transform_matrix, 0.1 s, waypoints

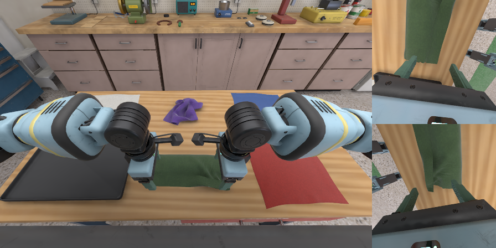R 349 -104 941, 1 5 -100, 100 -1 1, 84. L 348 95 940, 0 -7 -100, -100 1 0, 83. Base. Head 0 49. Camera 169 0 1358, 66 0 -75, 0 -100 0
right matrix: 0.005 1.000 0.006 0.349 0.999 -0.005 0.052 -0.104 0.052 0.006 -0.999 0.941; gripper: 0.084
left matrix: -0.006 -1.000 0.000 0.348 -0.998 0.006 -0.066 0.095 0.066 0.000 -0.998 0.940; gripper: 0.083
base: 0.000 0.000 0.000
head: -0.001 0.849

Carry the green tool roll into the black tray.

right matrix: 0.005 1.000 0.006 0.369 0.995 -0.005 0.096 -0.094 0.096 0.005 -0.995 0.941
left matrix: -0.006 -1.000 0.000 0.368 -0.994 0.006 -0.109 0.085 0.109 -0.001 -0.994 0.940; gripper: 0.086
